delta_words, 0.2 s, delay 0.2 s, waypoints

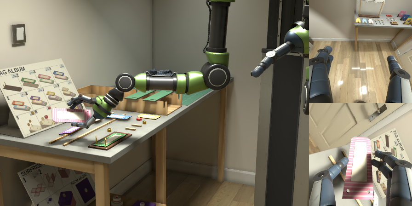R -312 431 1585, -95 28 15, -17 -84 51, 56, tips 0 -37 146, 12 41 147, -12 32 147. L 281 151 855, -43 57 -70, -85 -1 52, 126, tips 0 75 145, 12 -74 147, -12 -74 147. Base. Camera 547, 0 24 97, 100 0 0

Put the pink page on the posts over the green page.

R right 42 up 21 away 9 tipaway 49 ccw 51 tipright 1 close 16t500508499i500500500m500484496 L right 0 tipaway 0 B500500500
